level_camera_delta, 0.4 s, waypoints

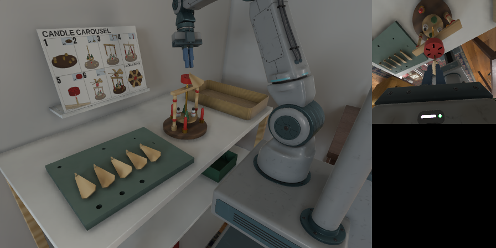R 21 201 868, 14 92 -36, 93 0 36, 8. Base. Camera 504, 2 48 88, 100 -4 0

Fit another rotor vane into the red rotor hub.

R441509434500489500507 B500500500
